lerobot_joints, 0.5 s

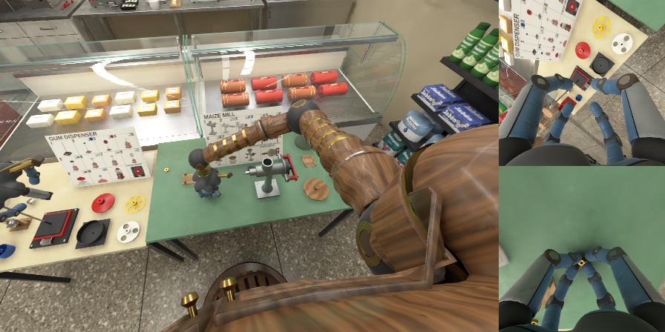R joints 20 72 -116 92 68 -66 -39, 588 13 19, 0 0 -100, -51 86 0, 9, tips 0 -14 178, 22 1 178, 0 15 178, -23 0 178. L joints 90 70 -79 131 -122 100 -83, 564 519 385, 37 21 -91, -35 -87 -34, 56, tips 0 38 179, 37 0 179, 0 -38 179, -37 0 179. Torso joints 467. Base. Camera 104 -21 900, 53 -19 -82, -34 -94 0
{"right_j1.pos": 19.9, "right_j2.pos": 71.6, "right_j3.pos": -116.2, "right_j4.pos": 92.1, "right_j5.pos": 68.3, "right_j6.pos": -66.0, "right_j7.pos": -39.1, "right_grip.pos": 5, "right_thumb_x.pos": 0.0, "right_thumb_y.pos": -14.4, "right_thumb_z.pos": 177.9, "right_index_x.pos": 21.6, "right_index_y.pos": 0.5, "right_index_z.pos": 178.3, "right_middle_x.pos": 0.2, "right_middle_y.pos": 14.6, "right_middle_z.pos": 178.3, "right_ring_x.pos": -23.4, "right_ring_y.pos": -0.3, "right_ring_z.pos": 178.2, "left_j1.pos": 89.5, "left_j2.pos": 70.5, "left_j3.pos": -79.0, "left_j4.pos": 131.0, "left_j5.pos": -121.8, "left_j6.pos": 99.7, "left_j7.pos": -82.5, "left_grip.pos": 29, "left_thumb_x.pos": 0.0, "left_thumb_y.pos": 37.9, "left_thumb_z.pos": 178.6, "left_index_x.pos": 37.5, "left_index_y.pos": 0.0, "left_index_z.pos": 178.9, "left_middle_x.pos": 0.0, "left_middle_y.pos": -37.5, "left_middle_z.pos": 179.0, "left_ring_x.pos": -37.5, "left_ring_y.pos": 0.0, "left_ring_z.pos": 179.0, "t1.pos": 466.8, "forward.pos": 0.0, "left.pos": 0.0, "turn_left.pos": 0.0}

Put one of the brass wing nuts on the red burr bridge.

{"right_j1.pos": 25.2, "right_j2.pos": 76.6, "right_j3.pos": -114.2, "right_j4.pos": 102.2, "right_j5.pos": 68.2, "right_j6.pos": -66.8, "right_j7.pos": -35.7, "right_grip.pos": 0, "right_thumb_x.pos": 0.0, "right_thumb_y.pos": -5.5, "right_thumb_z.pos": 172.7, "right_index_x.pos": 7.3, "right_index_y.pos": 0.4, "right_index_z.pos": 170.9, "right_middle_x.pos": 0.0, "right_middle_y.pos": 0.6, "right_middle_z.pos": 170.3, "right_ring_x.pos": -8.6, "right_ring_y.pos": -0.2, "right_ring_z.pos": 171.0, "left_j1.pos": 89.5, "left_j2.pos": 70.5, "left_j3.pos": -79.0, "left_j4.pos": 131.1, "left_j5.pos": -121.8, "left_j6.pos": 99.7, "left_j7.pos": -82.4, "left_grip.pos": 29, "left_thumb_x.pos": 0.0, "left_thumb_y.pos": 37.7, "left_thumb_z.pos": 178.6, "left_index_x.pos": 37.9, "left_index_y.pos": 0.0, "left_index_z.pos": 179.1, "left_middle_x.pos": 0.0, "left_middle_y.pos": -37.9, "left_middle_z.pos": 179.1, "left_ring_x.pos": -37.9, "left_ring_y.pos": 0.0, "left_ring_z.pos": 179.1, "t1.pos": 466.7, "forward.pos": 0.0, "left.pos": 0.0, "turn_left.pos": 0.0}
